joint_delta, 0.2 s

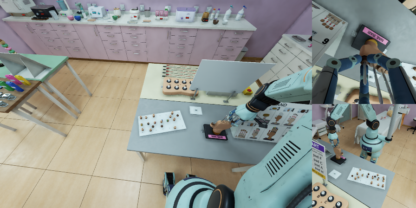R joints 31 23 111 6 40 -124, 375 -235 184, -1 0 -100, 3 100 0, 13, tips 0 -14 146, 13 8 146, -12 8 146. Torso joints 282. Base. Camera 46 216 763, 59 5 -81, 9 -100 0

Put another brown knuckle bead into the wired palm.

R499501502500495501499t500499500i501500500m499501500 B500500500
